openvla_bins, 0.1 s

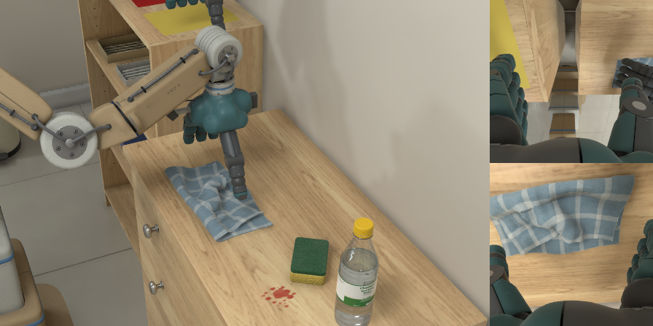R -48 -2 1518, 1 81 58, -33 -55 77, 156, tips 0 -116 167, 43 112 172, 14 112 172, -14 112 172, -43 112 172. L -98 -350 1643, 0 82 57, 43 52 -74, 156, tips 0 97 180, 43 -93 183, 14 -93 183, -14 -93 183, -43 -93 183. Camera 940, 0 -82 -57

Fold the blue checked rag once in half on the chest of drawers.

131 131 128 129 129 127 255 128 130 130 128 125 130 128 125 130 128 125 130 128 125 130 128 128 128 128 128 128 255 128 128 128 128 128 128 128 128 128 128 128 128 128 128 128
